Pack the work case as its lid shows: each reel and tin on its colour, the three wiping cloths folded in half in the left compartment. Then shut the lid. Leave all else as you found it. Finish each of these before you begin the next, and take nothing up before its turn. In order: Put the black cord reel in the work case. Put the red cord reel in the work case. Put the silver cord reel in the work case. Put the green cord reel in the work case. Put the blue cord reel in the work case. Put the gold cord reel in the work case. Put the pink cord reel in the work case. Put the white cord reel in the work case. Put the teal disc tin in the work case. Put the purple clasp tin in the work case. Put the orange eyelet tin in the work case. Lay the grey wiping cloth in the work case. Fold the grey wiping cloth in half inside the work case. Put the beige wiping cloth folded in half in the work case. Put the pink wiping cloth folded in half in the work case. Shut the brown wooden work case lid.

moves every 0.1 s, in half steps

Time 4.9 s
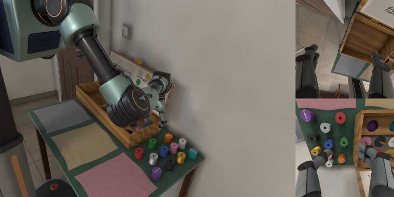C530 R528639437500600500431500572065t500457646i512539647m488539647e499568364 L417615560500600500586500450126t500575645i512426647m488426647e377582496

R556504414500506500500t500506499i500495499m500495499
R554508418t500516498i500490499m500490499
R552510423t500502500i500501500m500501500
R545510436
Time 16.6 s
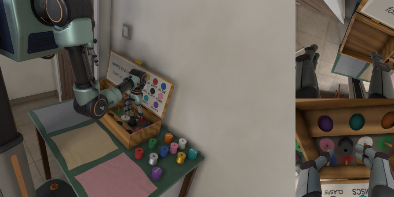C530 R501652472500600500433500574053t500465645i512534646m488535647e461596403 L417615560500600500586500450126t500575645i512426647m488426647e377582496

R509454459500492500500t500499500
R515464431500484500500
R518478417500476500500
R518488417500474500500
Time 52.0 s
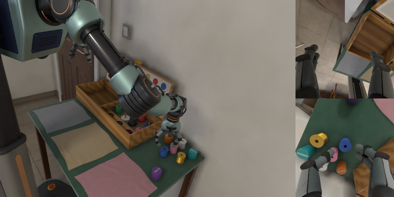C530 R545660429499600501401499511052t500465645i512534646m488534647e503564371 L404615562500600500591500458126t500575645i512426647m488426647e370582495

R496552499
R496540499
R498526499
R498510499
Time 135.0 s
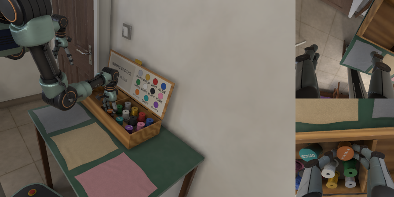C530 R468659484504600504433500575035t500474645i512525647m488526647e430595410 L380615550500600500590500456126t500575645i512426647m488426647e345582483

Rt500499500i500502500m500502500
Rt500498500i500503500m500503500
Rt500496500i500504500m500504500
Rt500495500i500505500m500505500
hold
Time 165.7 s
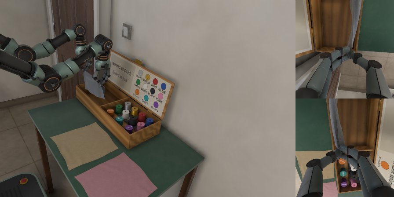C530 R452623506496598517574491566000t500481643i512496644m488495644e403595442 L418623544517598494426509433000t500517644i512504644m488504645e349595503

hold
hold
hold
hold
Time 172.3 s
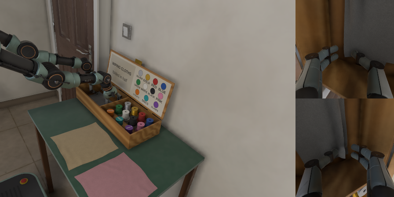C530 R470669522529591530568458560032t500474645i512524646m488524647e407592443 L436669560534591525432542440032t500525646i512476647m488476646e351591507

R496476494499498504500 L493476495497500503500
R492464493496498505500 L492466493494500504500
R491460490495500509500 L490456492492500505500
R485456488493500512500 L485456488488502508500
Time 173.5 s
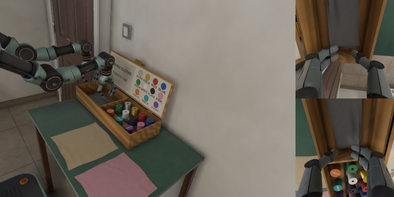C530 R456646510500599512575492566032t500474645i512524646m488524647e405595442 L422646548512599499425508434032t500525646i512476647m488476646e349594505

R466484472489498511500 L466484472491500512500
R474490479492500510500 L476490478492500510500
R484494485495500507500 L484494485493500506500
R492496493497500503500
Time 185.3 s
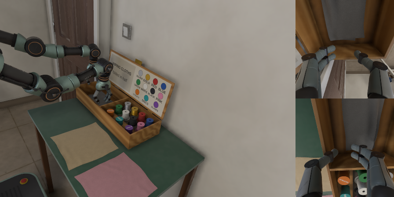C530 R452656506494600506575500566032t500474645i512524646m488524647e403607442 L426652557495599514418504443046t500532646i512469647m488469646e359585511

L493496495
hold
hold
hold
L495500496
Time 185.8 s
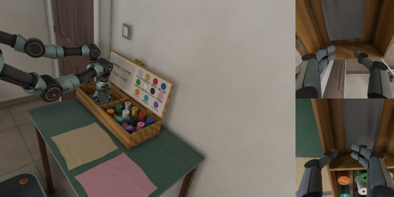C530 R452656506494600506575500566032t500474645i512524646m488524647e403607442 L426652557495599514418504443046t500532646i512469647m488469646e359586510

R499496497e504502501 L494504498e501504503
Re505510504 L494512498e501512503
R498496499e504516506 L494522498e501520503
Re506520507 L497528497e501524503
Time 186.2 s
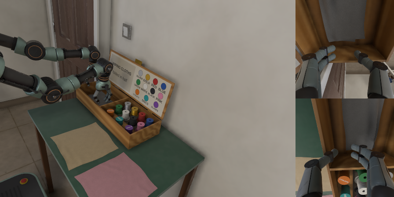C530 R452655506494600506575500566032t500474645i512524646m488524647e403610442 L426656557495599514418504443046t500532646i512469647m488469646e359590510

Re506524507 L497532497e503528503
Re506526507 L497534497e501530503
Re508524507 L494534498e501530503
Re508524507 L494534498e501532503
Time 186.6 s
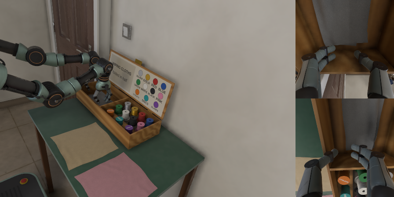C530 R452655506494600507575500566032t500474645i512524646m488524647e404616443 L426664557495599514418504443046t500532646i512469647m488469646e359598510

Re508522507 L496528499e501528503
R498498499e506516507 L497524497e503520503
R499500497e507510505 L497516497e503512503
R499500497e506506502 L495510496e501506503
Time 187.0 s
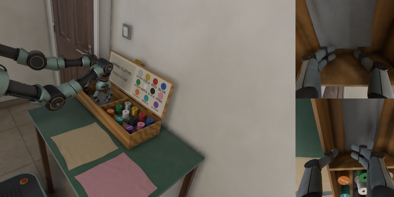C530 R452656506494600506575500566032t500474645i512524646m488524647e405621444 L426669557495599514418504443046t500532646i512469647m488469646e359604510

hold
hold
hold
L496498499
hold
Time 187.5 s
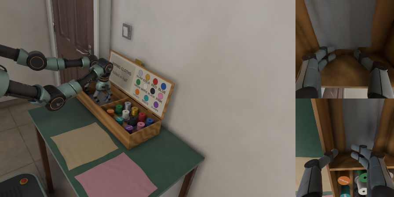C530 R452656506494600506575500566032t500474645i512524646m488524647e405621444 L426670557495599514418504443046t500532646i512469647m488469646e359605510

L496498499
L496504499
L496508499
L496508499501500498500
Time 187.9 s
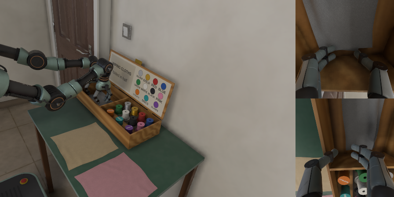C530 R452656506494600506575500566032t500474645i512524646m488524647e405621444 L426671557495599514418504443046t500532646i512469647m488469646e359604511

L496508499
L494506498
L495502496
R498498499 L495502496
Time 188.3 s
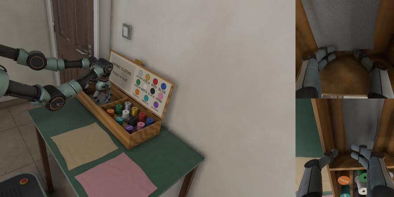C530 R452656506494600506575500566032t500474645i512524646m488524647e405621444 L426672557496599514418505443046t500532646i512469647m488469646e359605511

L497504497
hold
hold
L497504497499500504500i500499500
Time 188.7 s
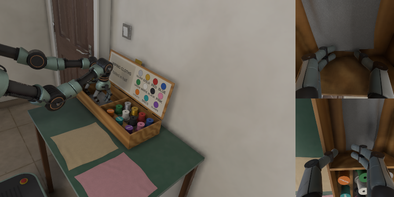C530 R451656506494600506575500566032t500474645i512524646m488524647e405621445 L426672557496599514418504443046t500533646i512469646m488469646e359603511

L494502498496500505500e518422522
L491502496e511446515
Li500498501
hold
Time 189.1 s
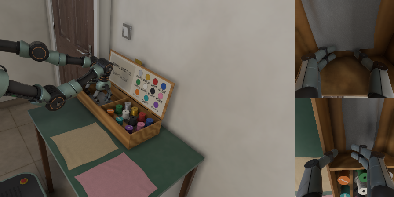C530 R452656506494600506575500566032t500474645i512524646m488524647e405621445 L426672558494599513418502443046t500533646i512470646m488469646e362592514

Li500497502
Lt500504500i500493502m500495500
L491502495t500510500i500485501m500490500
Lt500509500i500483501
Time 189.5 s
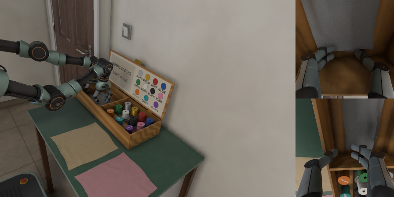C530 R451656506494600506575500566032t500474645i512524646m488524647e405621445 L426672557494599512418502443052t500536646i512468646m488465646e362592514

Li500483501
Li500487500
hold
Li500494500
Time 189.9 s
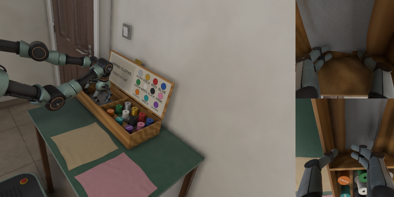C530 R452656506494600506575500566032t500474645i512524646m488524647e405621445 L426672557494599513418502443068t500542646i512454646m488459646e362592514

Li500497501
Li500499501
Lt500499500i500498501m500501500
Lt500495499i500503500m500504500
Lt500492499i500507500m500506500
L488498493499500504500t500492499i500508500m500506500
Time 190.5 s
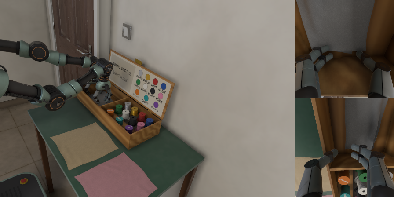C530 R452656506494600506575500566032t500474645i512524646m488524647e405621445 L426673558494599513418502443060t500536645i512455646m488463646e362592514

L484494492498500506500m500505500
L483494487495500507500i500506500e497504497
L482494485495500507500t500509501i500501500m500494500e498520495
L483496483496500505500t500509501e495542490
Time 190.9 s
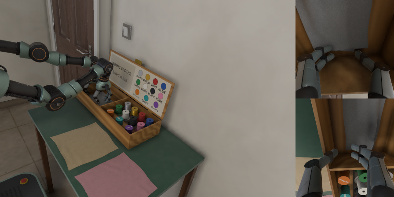C530 R452656506494600506575500566032t500474645i512524646m488524647e405621445 L424672556490599510418497443058t500537645i512460646m488464646e362593514

L486496486499500504500i500499501e493534491
hold
hold
L493498495500500500500
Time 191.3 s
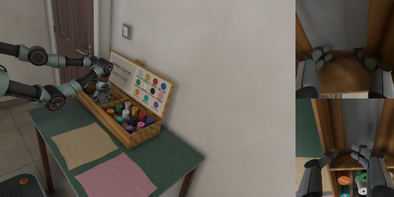C530 R452656506494600506575500566032t500474645i512524646m488524647e405621445 L424672555489599510418497443065t500542645i512458647m488460646e361598512

L491498495
L488500491i500502500
L487500489
L488500487
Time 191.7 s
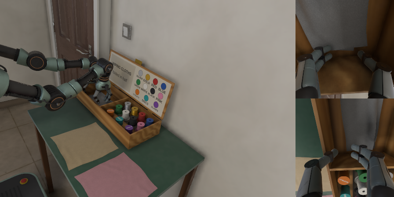C530 R452656506494600506575500566032t500474645i512524646m488524647e405621445 L422672554490599510418497443065t500542645i512458647m488460646e359605510

L487500489
L490498492i500502500
L493498495
hold
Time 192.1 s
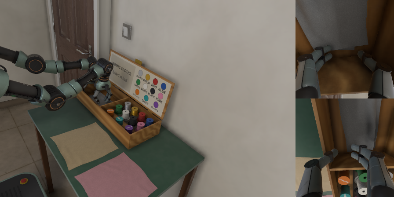C530 R452656506494600506575500566032t500474645i512524646m488524647e405621445 L422672552489599510418497443065t500542645i512459647m488460646e358609508

L494498498
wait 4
L496500499
hold
L496500499
hold
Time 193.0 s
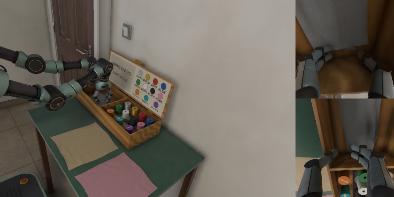C530 R452656506494600506575500566032t500474645i512524646m488524647e405621445 L421672552489599510418497443065t500542645i512460647m488460646e358609508

hold
L496492499
L496488499
L496488499i500499500
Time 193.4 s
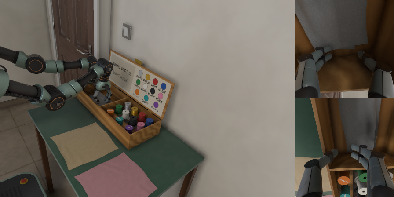C530 R452656506494600506575500566032t500474645i512524646m488524647e405621445 L421671553489599510418496443065t500542645i512460647m488460646e358609508

hold
hold
hold
L501496498499502497500t500498500i500501500m500501500
L503496499497504497500t500493500i500506500m500505500
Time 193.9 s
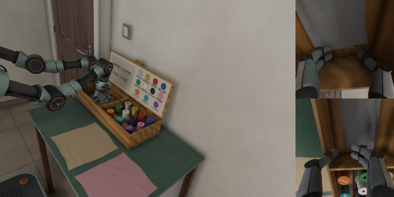C530 R452656506494600506575500566032t500474645i512524646m488524647e405621445 L422670552490599509417497444064t500541645i512460647m488460646e358609508

L502496501498506495500t500498500i500502500m500502500
L502496501498506495500t500492499i500507499m500507499
L503498499498506495500t500499500i500501500m500501500
L504496500498506495500t500501500
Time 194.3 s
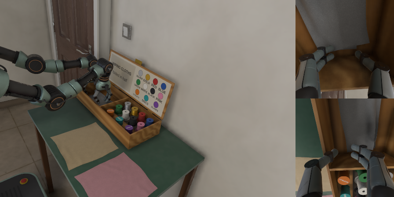C530 R452656506494600506575500566032t500474645i512524646m488524647e405621445 L423670553494600507415499448054t500535645i512465646m488465646e357609509

L504496500497506497500
L504496501497506497500t500502500
L504496500496506494500
L503496499496506494500
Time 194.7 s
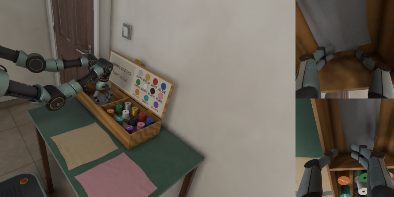C530 R452656506494600506575500566032t500474645i512524646m488524647e405621444 L425670553497600505412500452057t500538645i512464647m488464646e357608510

L502496501498504495500
L500496500499504497500
hold
L499498497
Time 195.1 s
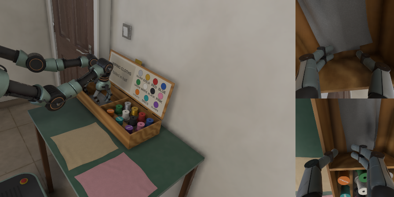C530 R452656506494600506575500566032t500474645i512524646m488524647e405621444 L425670554499600504411501454057t500538645i512464647m488464646e357608510

hold
hold
L500502496497500497500
L502506494495500496500
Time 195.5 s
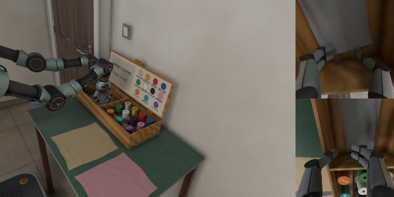C530 R452656506494600506575500566032t500474645i512524646m488524647e405621444 L426670553500600502411501454057t500538645i512464647m488464646e357608511

L501508496497500497500
L499508497
L497508497
L497506497
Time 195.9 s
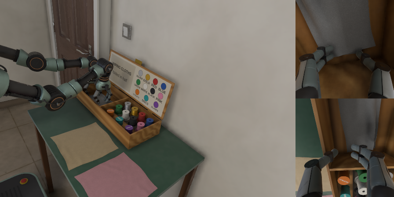C530 R452656506494600506575500566032t500474645i512524646m488524647e405621444 L427672553501600502411502454057t500538645i512464647m488464646e357607511

L497504497
hold
hold
Lt500499500
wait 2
Li500488500m500488500
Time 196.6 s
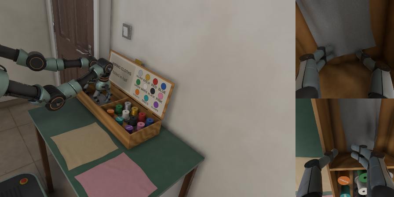C530 R452656506494600506575500566032t500474645i512524646m488524647e405621445 L427673553501600502411502454057t500538645i512464647m488464646e357606512

hold
Li500488500m500489500
Lm500493500
hold
hold
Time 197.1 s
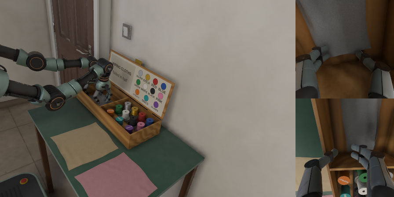C530 R452656506494600506575500566032t500474645i512524646m488524647e405621445 L427673553501600502411502454068t500537645i512452647m488452646e357606512

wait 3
Li500493500m500493500
hold
Li500493500
Li500494500m500495500
Li500495500m500495500
